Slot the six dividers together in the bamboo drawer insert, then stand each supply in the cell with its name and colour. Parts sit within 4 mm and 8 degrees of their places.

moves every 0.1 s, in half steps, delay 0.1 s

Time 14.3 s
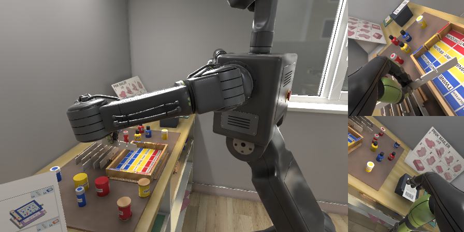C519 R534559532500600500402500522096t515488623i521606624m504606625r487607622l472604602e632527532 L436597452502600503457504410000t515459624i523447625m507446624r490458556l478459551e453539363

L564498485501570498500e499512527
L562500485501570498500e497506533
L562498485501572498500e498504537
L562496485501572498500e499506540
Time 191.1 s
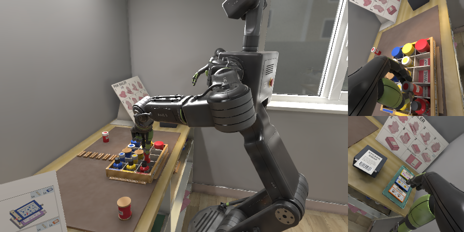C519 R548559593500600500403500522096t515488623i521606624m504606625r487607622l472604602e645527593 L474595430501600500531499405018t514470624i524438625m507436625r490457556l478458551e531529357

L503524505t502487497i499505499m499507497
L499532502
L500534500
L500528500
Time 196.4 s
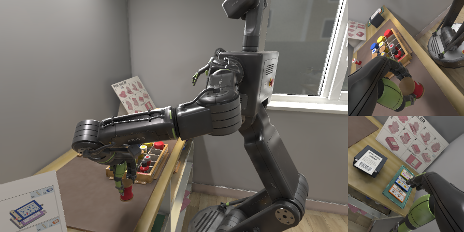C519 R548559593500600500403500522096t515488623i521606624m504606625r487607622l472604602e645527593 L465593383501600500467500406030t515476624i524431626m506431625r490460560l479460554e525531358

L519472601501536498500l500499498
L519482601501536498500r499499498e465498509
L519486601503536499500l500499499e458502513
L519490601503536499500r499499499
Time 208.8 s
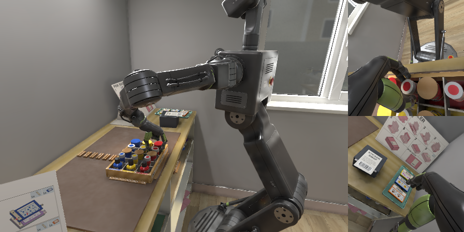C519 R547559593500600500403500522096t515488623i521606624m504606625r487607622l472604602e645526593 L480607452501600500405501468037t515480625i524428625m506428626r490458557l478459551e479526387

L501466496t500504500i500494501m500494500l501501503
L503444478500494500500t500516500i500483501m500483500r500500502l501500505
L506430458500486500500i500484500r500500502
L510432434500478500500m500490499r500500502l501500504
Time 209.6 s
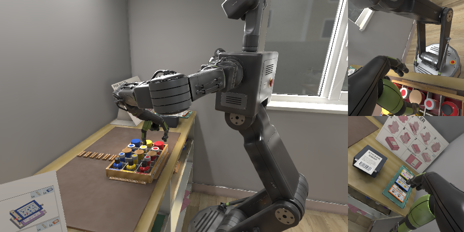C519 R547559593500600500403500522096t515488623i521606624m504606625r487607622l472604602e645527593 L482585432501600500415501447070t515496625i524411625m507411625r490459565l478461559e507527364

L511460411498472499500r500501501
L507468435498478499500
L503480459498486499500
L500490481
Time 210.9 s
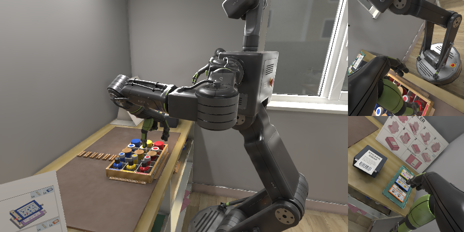C519 R548559593500600500403500522096t515488623i521606624m504606625r487607622l472604602e645527593 L484577414501600500427501432070t515496625i524411625m507411625r490460566l478461559e523529358

hold
hold
hold
hold
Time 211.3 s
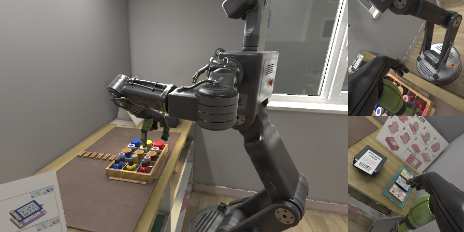C519 R548559593500600500403500522096t515488623i521606624m504606625r487607622l472604602e645527593 L484577414501600500427501432070t515496625i524411625m507411625r490460566l478461559e523529358

hold
hold
hold
hold
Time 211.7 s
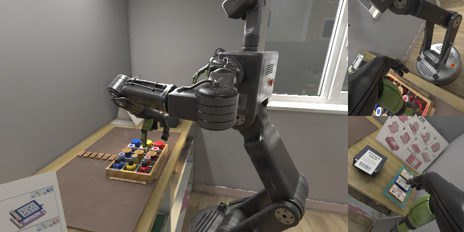C519 R548559593500600500403500522096t515488623i521606624m504606625r487607622l472604602e645527593 L484577414501600500427501432070t515496625i524411625m507411625r490460566l478461559e523529358

done
